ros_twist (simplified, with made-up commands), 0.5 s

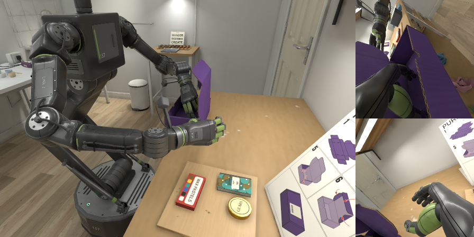R 572 -217 906, 4 97 -26, 99 -1 12, 48, tips 15 16 124, 21 79 126, 4 80 125, -12 79 121, -28 81 109. L 481 18 798, 42 2 -91, -14 99 -4, 81, tips 14 2 124, 23 -94 125, 6 -95 125, -10 -40 66, -21 -39 59. Base. Camera 636 -812 1241, -24 84 -48, 97 26 -1

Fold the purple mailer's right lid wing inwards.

right_twist: {linear: {x: 0.029, y: 0.001, z: 0.002}, angular: {x: 0.10, y: 0.12, z: -0.04}}
right_gripper: {position: 0.047}
right_thumb: {thumb_x: 0.000, thumb_y: -0.004, thumb_z: 0.000}
right_index: {index_x: 0.000, index_y: -0.001, index_z: 0.000}
right_middle: {middle_x: 0.000, middle_y: -0.003, middle_z: 0.000}
right_ring: {ring_x: 0.000, ring_y: 0.000, ring_z: 0.000}
right_little: {little_x: 0.000, little_y: 0.000, little_z: 0.000}
left_twist: {linear: {x: -0.002, y: -0.001, z: -0.011}, angular: {x: 0.00, y: 0.00, z: 0.00}}
left_gripper: {position: 0.080}
left_thumb: {thumb_x: 0.002, thumb_y: -0.002, thumb_z: -0.001}
left_index: {index_x: 0.002, index_y: -0.001, index_z: 0.002}
left_middle: {middle_x: 0.000, middle_y: 0.000, middle_z: 0.000}
left_ring: {ring_x: 0.000, ring_y: 0.000, ring_z: 0.000}
left_little: {little_x: 0.000, little_y: 0.000, little_z: 0.000}
cmd_vel: {linear: {x: 0.000, y: 0.000}, angular: {z: 0.000}}
